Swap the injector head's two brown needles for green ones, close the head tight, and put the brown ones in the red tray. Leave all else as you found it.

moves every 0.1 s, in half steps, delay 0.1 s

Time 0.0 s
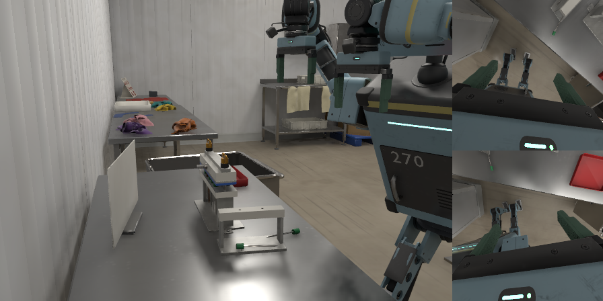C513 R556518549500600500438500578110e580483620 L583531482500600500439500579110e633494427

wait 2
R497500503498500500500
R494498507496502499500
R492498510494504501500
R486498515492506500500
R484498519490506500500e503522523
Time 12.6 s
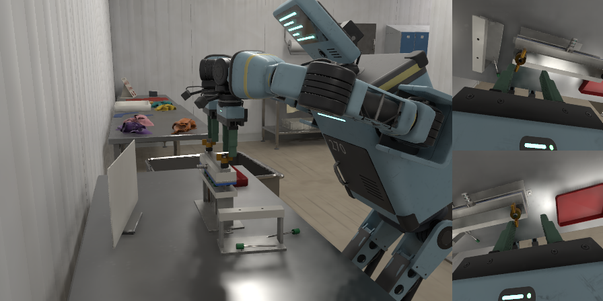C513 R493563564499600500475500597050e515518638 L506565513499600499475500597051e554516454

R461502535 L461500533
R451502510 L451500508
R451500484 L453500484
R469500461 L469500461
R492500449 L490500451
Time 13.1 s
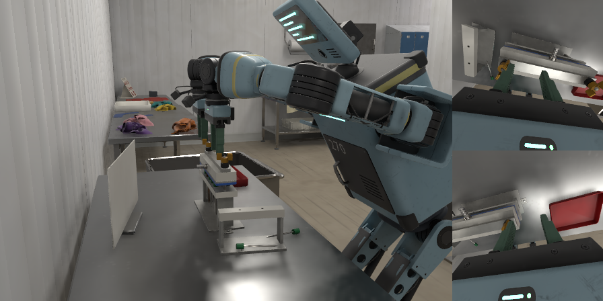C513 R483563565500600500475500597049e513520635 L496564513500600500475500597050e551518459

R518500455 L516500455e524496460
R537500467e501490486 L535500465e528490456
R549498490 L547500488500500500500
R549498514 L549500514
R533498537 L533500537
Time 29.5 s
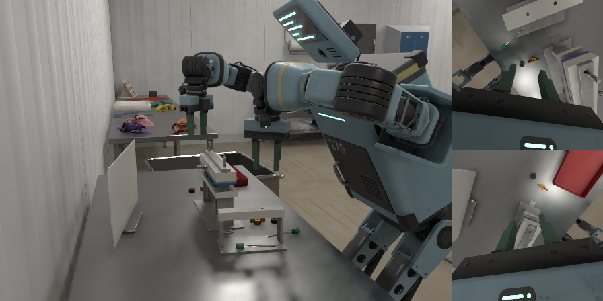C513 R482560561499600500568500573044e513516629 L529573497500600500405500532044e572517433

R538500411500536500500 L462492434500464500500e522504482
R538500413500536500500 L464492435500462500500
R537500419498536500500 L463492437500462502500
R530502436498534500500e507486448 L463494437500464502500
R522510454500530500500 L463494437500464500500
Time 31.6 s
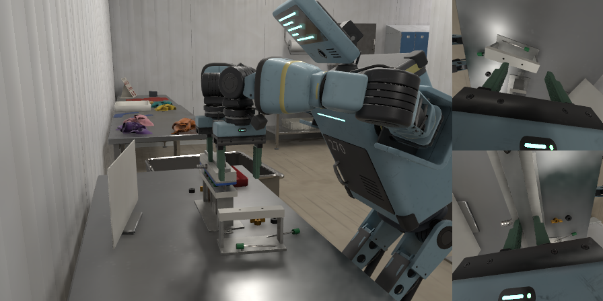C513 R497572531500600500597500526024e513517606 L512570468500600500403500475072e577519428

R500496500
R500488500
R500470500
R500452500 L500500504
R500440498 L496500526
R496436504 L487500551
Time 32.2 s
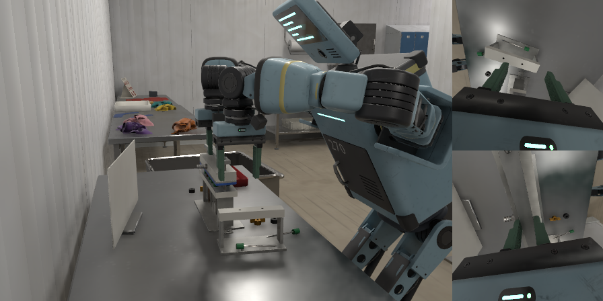C513 R497564531500600500597500526024e514514606 L512570470500600500403500475072e576519429

R482446524 L481500579e456484540
R466464549 L477498596e447484552
R449482572 L474498606e442486561
R438494583 L474502606e442490567
R436500587500502500500 L475500602e446492569
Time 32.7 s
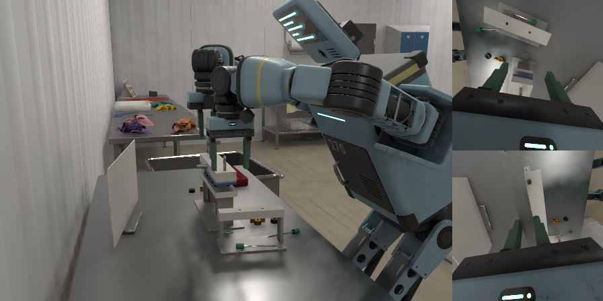C513 R486556545500600500596500526024e514512616 L505570495500600499403500475072e562516443

R436498587 L475500604e449490576
R438500587 L475500604
R438508585 L477504600
R445532575 L481524579
R454558562e497528536 L487548555
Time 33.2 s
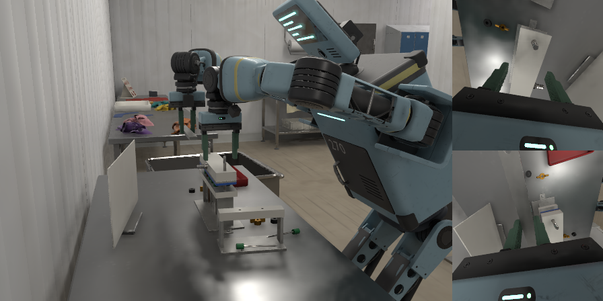C513 R470559567500600499597501526024e513516630 L499571521500600499403500475072e550515463

R472584540e495536530 L492552527
R488596519e492542519 L497540508
R499604506e491546511 L500520498
R502604500e491544507 L502506498
R502604500
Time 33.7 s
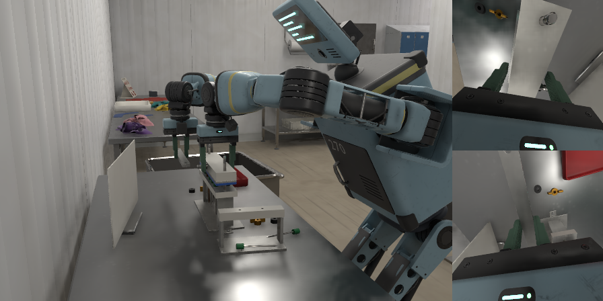C513 R465586573500600500597501525024e511528635 L498580524500600500403500475072e547520466

R500602500
R502600500
R502592500500498500500
R502566500
R500538500
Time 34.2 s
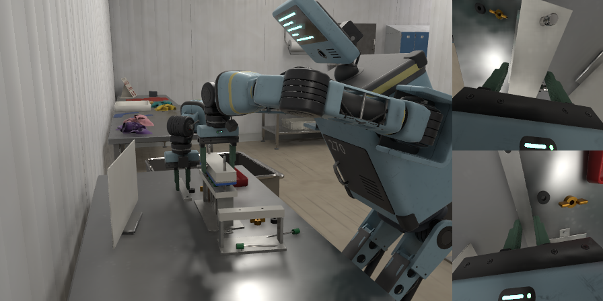C513 R465611573500600500597500526024e510540634 L498580524500600500403500475072e547520466

R500514498
hold
hold
hold
R502502500500500500540 L500500500500500500460
R502502500500500500540 L500500500500500500460
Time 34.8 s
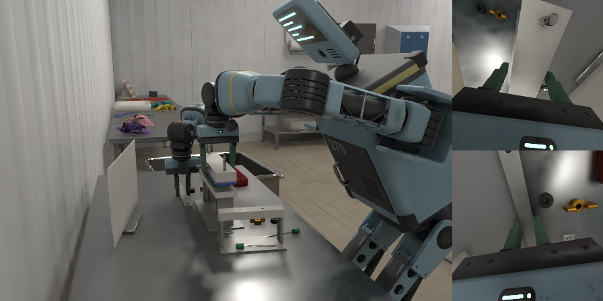C513 R465613573499600500597501526025e510541634 L498580524500600500403500475072e547520466

R500502500500500500540 L500500500500500500460
L500500500500500500460
R500500500 L500500500500500500490
L500500500500500500490
L500498500500500500490
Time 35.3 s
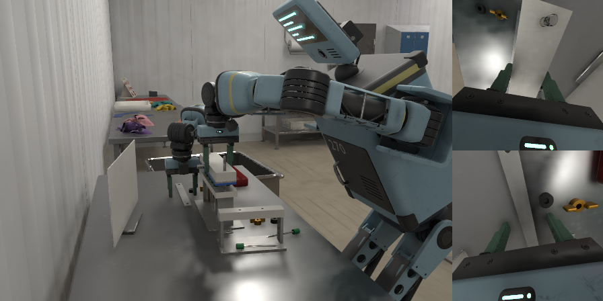C513 R465614573499600500597501526072e510542634 L498580524500600500403500475055e547520466

L500494500
R500486500 L502482500502502500500
R500462500 L502466502
R500434500 L502452502
R500410500e504454504 L500438502
R500400500e507448507 L500432500
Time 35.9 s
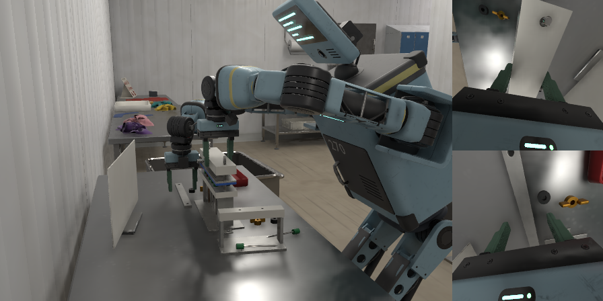C513 R465604573499600500597501526072e510535635 L498573524500600500403500475056e548516466

R500398500e506448501 L502430500
R500398500 L493440485
R500398500 L480456458
R505402494 L468476429
R512402481 L458488408
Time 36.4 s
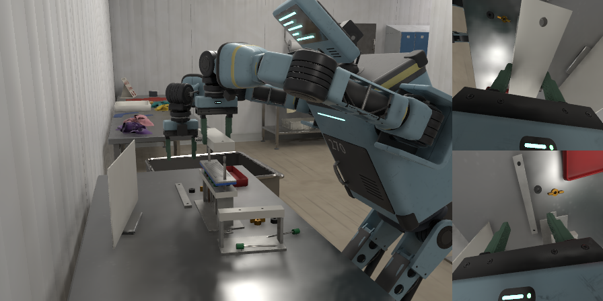C513 R466576573499600500597501526072e512523634 L495558519500600500403500476055e551511464

R526420460 L453496399
R544446440 L453500399
R555470427 L455498400500500502500
R559486421e502482458 L453500397
R562498417498502498500e500486452 L454514404
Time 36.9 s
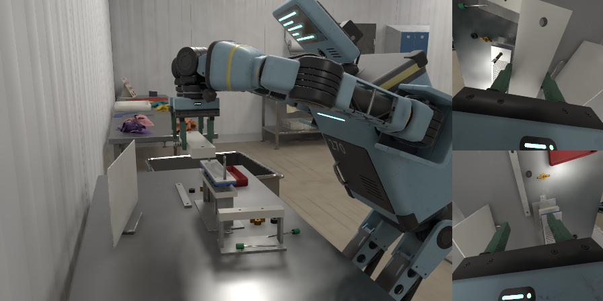C513 R476560559499600500596501526072e513515625 L483558492500600501403500476055e552515459

R562502417e501488448 L460538412
R559500419e503488444 L468564435
R562500417 L479590460
R555520429 L491604483e497542484
R541552447e502506474 L498608496e499544484
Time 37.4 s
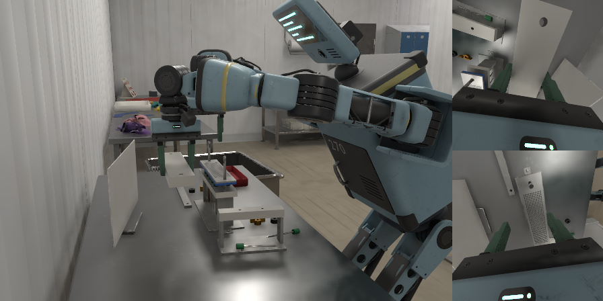C513 R492561537500600500597500526072e514513610 L475575474500600500403500476055e550525456

R523578470e490534477 L500608502
R509586487e487546493 L500610504
R502580498 L500608502
R500554502 L500600502
R502532502 L500582502
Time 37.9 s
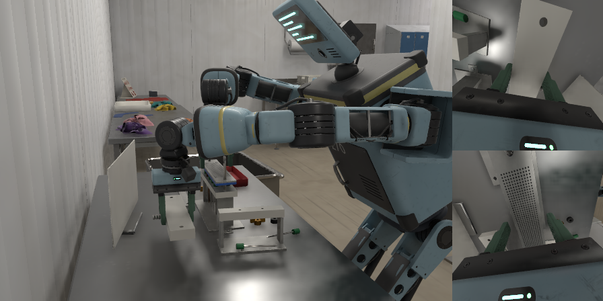C513 R496580531500600500597500525072e511522607 L475604474500600500403500476055e549540455

L500554500
R500502500 L500526500
R500500500500498500500 L500510502
hold
hold
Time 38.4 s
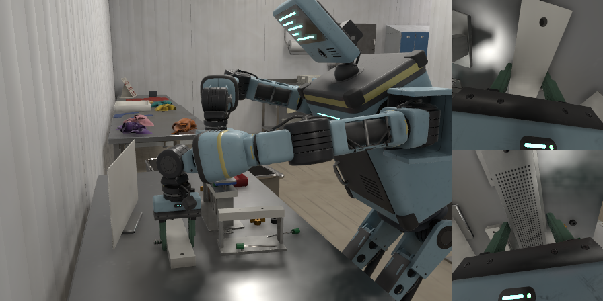C513 R497583531500600500597500526072e511522607 L475615474500600501403500476055e548545456

hold
R500500500500500500460 L500500500498500500510
R502500500500500500460 L500500500498500500508
R502500500500500500460
R500500500500500500490
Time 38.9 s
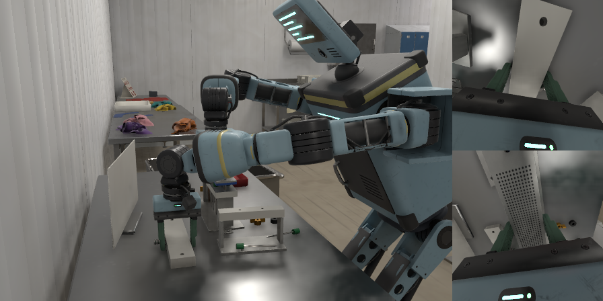C513 R497583531500600500597500526056e511522607 L475615474500600500403500476063e548545456

R500498500500500500490 L502484500
R500494500500502500490 L502454500500502500500
R500482500 L500428498500512500500
R500462500 L500418500500526500500
R502442500 L502412500500534500500
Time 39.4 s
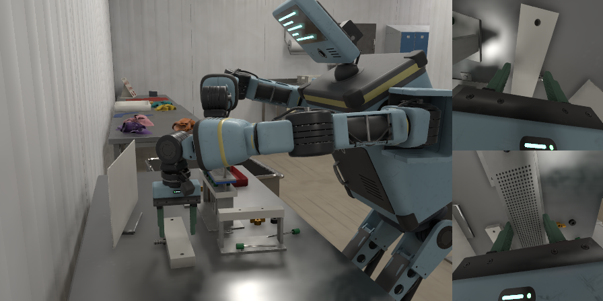C513 R496580531500600500597500525056e511521607 L475602474500600500401500485063e549538455

R500424500 L502412500500536500500
R500420500 L502414500500538500500
R500422500 L500412500500538500500
R491438511 L502414502500536500500
R473456532 L503414506500536500500e505456512
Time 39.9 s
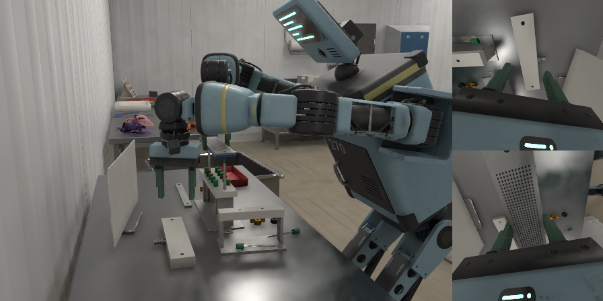C513 R496561532500600500597500525056e514513607 L475579474500600500402500520063e550527456

R453476554 L507422517498538500500e505458514
R442490569 L509434529498538500500e503466514
R435496577 L512452541500536500500e503476510
R435500577 L518468548500536500500e503480506
R435500577 L521484556500536500500
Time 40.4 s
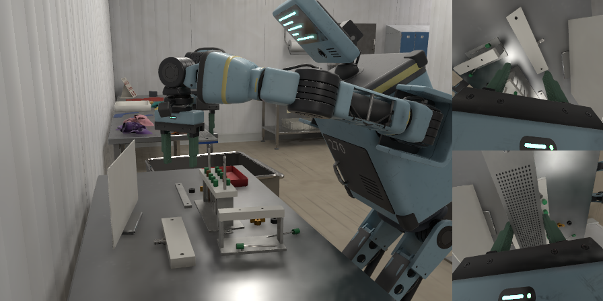C513 R481558550500600499597500526056e513514619 L478563482500600500415500552063e551519459

R435498577502500502500 L526492569500536500500
R437496577e503500534 L527496577500536500500
R437496577 L529500581500538500500
R435496577 L529500583500538500500
R435500577 L531502581500536500500
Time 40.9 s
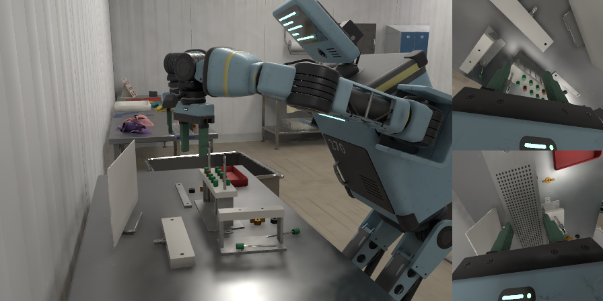C513 R463558570500600500597500526056e513516628 L485562502499600500438500578063e550517462

R442498569 L529500581500536500500
R451498558 L529500581500536500500
R468496539 L526500571500534500500
R486496517 L520502550500534500500
R498496502 L517508540500528500500
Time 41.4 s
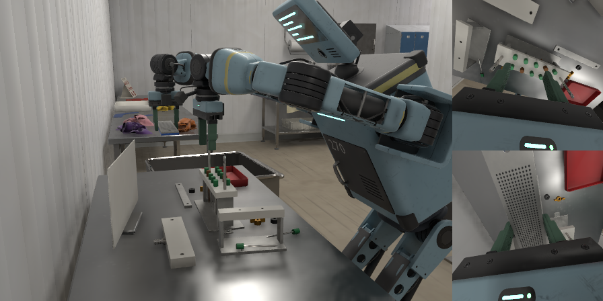C513 R452558583500600500597500525056e513518629 L492562522499600500467500594063e547516469

L516522542500518498500
L515538539
L508550525500502500500
L503544510e498512498
L502522502e500504498
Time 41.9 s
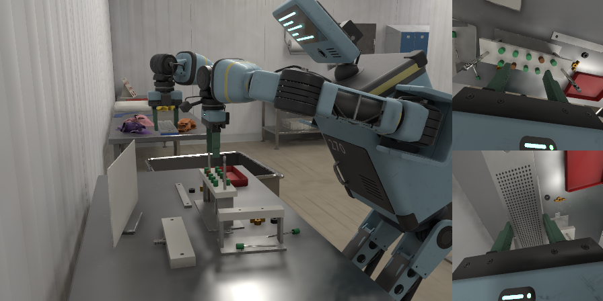C513 R452558583500600500597501526056e513518629 L494572529500600500475500597063e545520472

hold
hold
hold
hold
L513504489500500500460
